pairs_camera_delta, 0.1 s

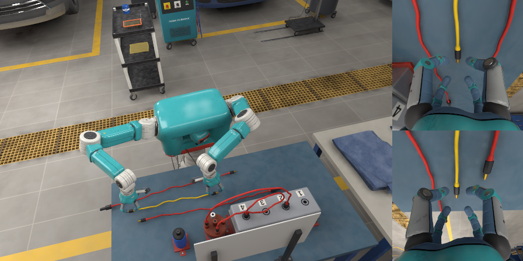R -317 363 1277, -7 72 69, -54 55 -64, 45, tips 0 -30 124, 29 0 123, 0 29 123, -29 0 123. L 91 284 1315, 22 66 72, -80 -30 51, 45, tips 0 29 123, 29 0 123, 0 -29 123, -29 0 123. Base. Camera 1213, -6 -69 -72

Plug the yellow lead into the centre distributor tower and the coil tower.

R: position x=+3 y=+5 z=+7 rotation rx=+0.0 ry=+0.2 rz=+0.2 thumb thumb_x=+0 thumb_y=+0 thumb_z=+0 index index_x=+0 index_y=+0 index_z=+0 middle middle_x=+0 middle_y=+0 middle_z=+0 ring ring_x=+0 ring_y=+0 ring_z=+0 | L: position x=-5 y=+8 z=+6 rotation rx=-0.1 ry=-0.1 rz=+0.0 grip=+1 thumb thumb_x=+0 thumb_y=+0 thumb_z=+0 index index_x=+1 index_y=+0 index_z=+0 middle middle_x=+0 middle_y=+0 middle_z=+0 ring ring_x=-1 ring_y=+0 ring_z=+0
